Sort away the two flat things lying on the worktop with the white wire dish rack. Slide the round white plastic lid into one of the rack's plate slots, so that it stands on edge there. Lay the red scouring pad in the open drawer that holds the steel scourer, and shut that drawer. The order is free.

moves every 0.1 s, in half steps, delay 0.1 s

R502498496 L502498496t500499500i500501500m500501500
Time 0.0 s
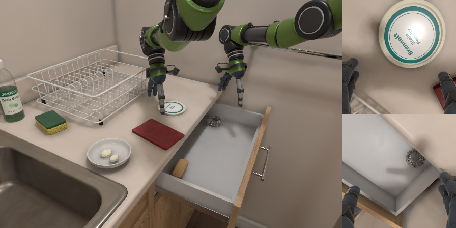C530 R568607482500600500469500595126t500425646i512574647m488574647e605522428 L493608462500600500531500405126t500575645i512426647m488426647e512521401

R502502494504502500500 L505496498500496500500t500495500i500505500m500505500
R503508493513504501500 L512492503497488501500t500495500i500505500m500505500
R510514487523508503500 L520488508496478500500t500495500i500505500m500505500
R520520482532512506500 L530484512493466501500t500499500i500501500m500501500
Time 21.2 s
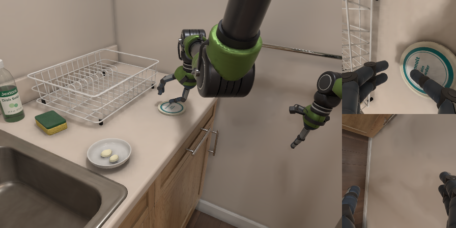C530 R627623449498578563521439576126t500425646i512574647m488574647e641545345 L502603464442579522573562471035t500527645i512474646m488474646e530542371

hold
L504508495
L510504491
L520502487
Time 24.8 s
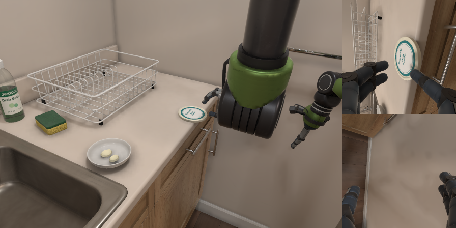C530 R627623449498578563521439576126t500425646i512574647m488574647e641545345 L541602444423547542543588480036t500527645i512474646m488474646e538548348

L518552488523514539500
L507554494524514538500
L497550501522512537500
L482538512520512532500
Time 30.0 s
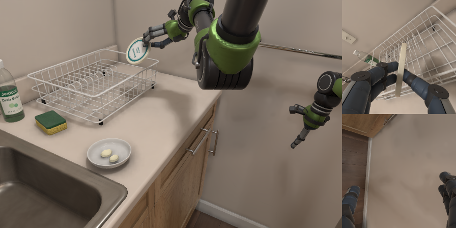C530 R627623449498578563521439576126t500425646i512574647m488574647e641544345 L480557480413548514546565561000t500507645i512492647m488491646e529540378

L375476536525476460500
L376480534527476461500
L376484530527478461500
L379490527527478461500
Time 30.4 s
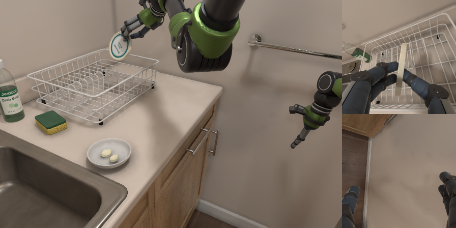C530 R627623449498578563521439576126t500425646i512574647m488574647e641544345 L460554486424564511548545575000t500507645i512492647m488491646e518533387

L381496523527478459500
L387504519527478459500
L393510515524478462500
L412510510522482468500
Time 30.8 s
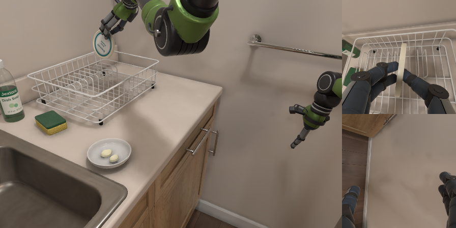C530 R626623449498578563521439576126t500425646i512574647m488574647e641544345 L442553490438577513546523586000t500507645i512492647m488491646e506526392

L435508506516486476500
L462504502510492485500
Lt500489495i500512495m500510495
hold
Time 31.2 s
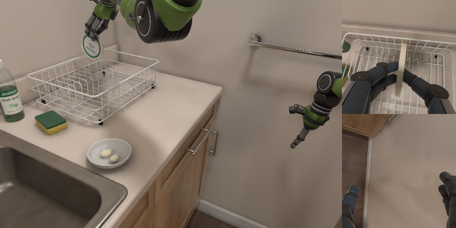C530 R626623449498578563521439576126t500425646i512574647m488574647e641544345 L430555492449584515540508591000t500507645i512492647m488491646e497520394

hold
hold
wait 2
L503498497
hold
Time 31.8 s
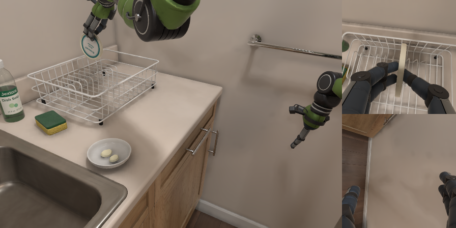C530 R626623449498578563521439576126t500425646i512574647m488574647e641544345 L429556492450585516540506592000t500507645i512492647m488491646e496520394

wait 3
L506512502502500501500t500492496i500509496m500508497
L506528507t500493498i500508497m500506498
L508546507504502500500t500494498i500507497m500505498
L505558509505502498500t500495498
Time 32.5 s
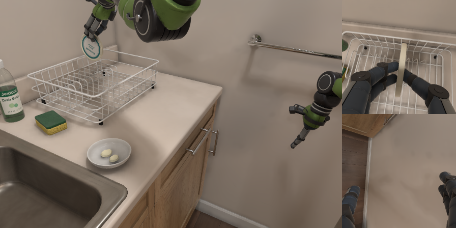C530 R626623449498578563521439576126t500425646i512574647m488574647e641544345 L429557492449585516540506592000t500508645i512492647m488491646e497520394

L503566503508502497500i500506498m500505498
L501570498510500496500t500496498m500504498
L500572494510500496500
L499570491513500494500t500496499i500505498
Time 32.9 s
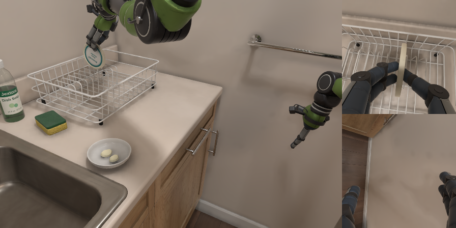C530 R626623449498578563521439576126t500425646i512574647m488574647e641544345 L430567493451585520541502591000t500508645i512492647m488491646e497521393

L499568491513500494500
L499564491511500494500m500503499
L499552493510500496500
L499540493508500497500
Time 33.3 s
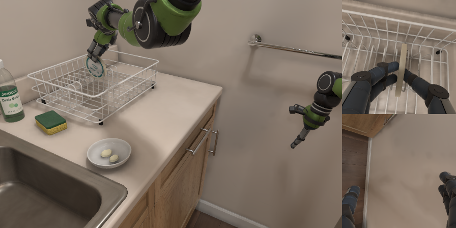C530 R626623449498578563521439576126t500425646i512574647m488574647e641544345 L430579493453585525541495591000t500508646i512492647m488491646e497523391

L499530493508500497500
L500524494t500497499i500503499m500503499
L500516496505500498500t500499500i500501500m500501500
Lt500501500i500499500m500499500
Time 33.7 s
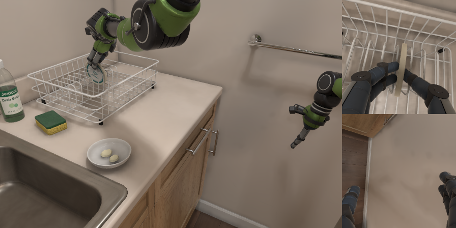C530 R626623449498578563521439576126t500425646i512574647m488574647e641544345 L429585492455585529540491591000t500508646i512492647m488491646e496523390

Lt500502500i500498500m500498500
Lt500503500i500497500m500496500
Lt500505500i500495500m500495500
Lt500512500i500489500m500488500
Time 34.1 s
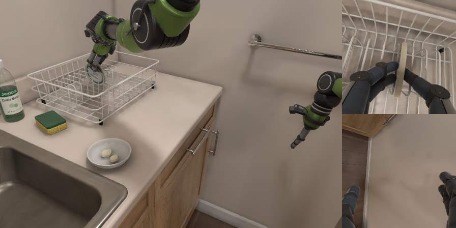C530 R626623449498578563521439576126t500425646i512574647m488574647e641544345 L429586492455584530540489591004t500510646i512490647m488489646e496523390

Lt500513499i500488499
L503496497t500509499m500493500
Li500495500
hold
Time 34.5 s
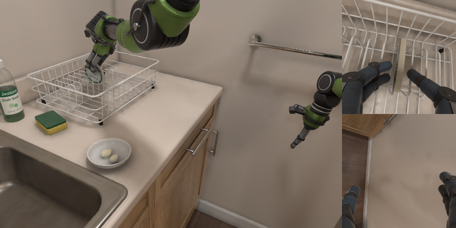C530 R626623449498578563521439576126t500425646i512574647m488574647e641544345 L429586492455584530540489591027t500523645i512479646m488478647e496523390

hold
hold
hold
hold
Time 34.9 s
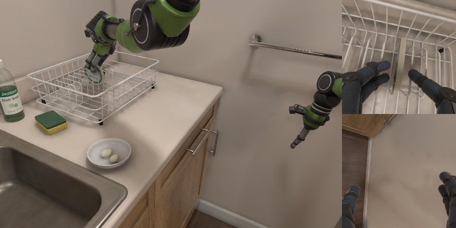C530 R626623449498578563521439576126t500425646i512574647m488574647e641544345 L429586492455584530540489591030t500524645i512477647m488477647e496523390

hold
hold
L501482498t500508500i500493500m500492500
L503462497
L506432496t500506500i500494500
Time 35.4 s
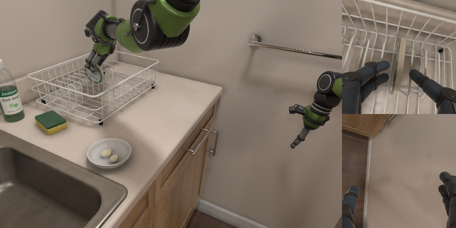C530 R626623449498578563521439576126t500425646i512574647m488574647e641544345 L429585492456584530540489591037t500528645i512474647m488474647e496524390

L512412492501500503500i500497500
L539406479504500506500t500509500i500490500m500490500
L569414463506500511500t500517500i500482500m500482500
L599432447508500516500t500516500
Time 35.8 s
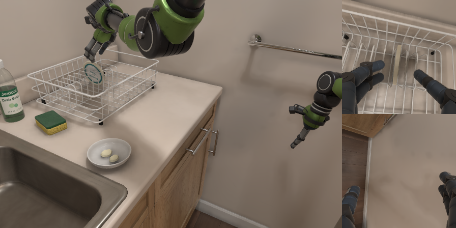C530 R626623449498578563521439576126t500425646i512574647m488574647e641544345 L432572491454583531541489591053t500536645i512466647m488465647e498527387

L615446441510500519500
L615458439509500521500
L605466443508500518500
L583476456507500514500
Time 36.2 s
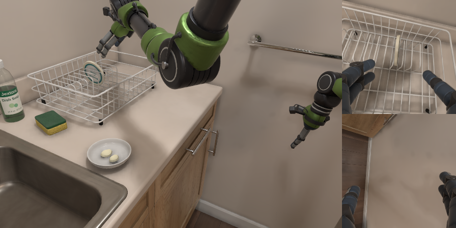C530 R627623449498578563521439576126t500425646i512574647m488574647e641544345 L449564482446577535542489590079t500549645i512453647m488452647e511538375

L558482468506500511500
L533490481
L517494490
hold
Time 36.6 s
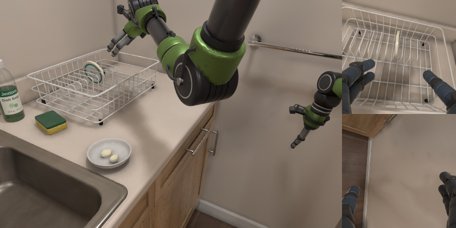C530 R627623449498578563521439576126t500425646i512574647m488574647e641545345 L458561478442573537543489590079t500549645i512453647m488452647e519543366

hold
hold
hold
hold
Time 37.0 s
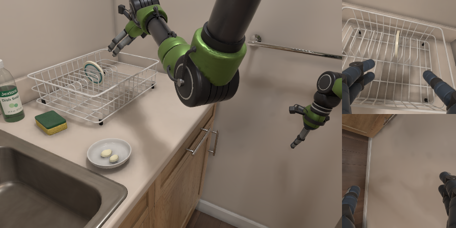C530 R626623449498578563521439576126t500425646i512574647m488574647e641545345 L458561478442572537543489590079t500549645i512453647m488452647e520543365

hold
hold
hold
hold
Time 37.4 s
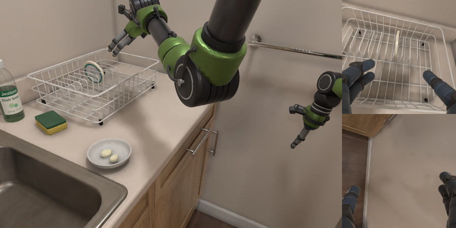C530 R626623449498578563521439576126t500425646i512574647m488574647e641544345 L458561478442572537543489590079t500549645i512453647m488452647e520543365

done
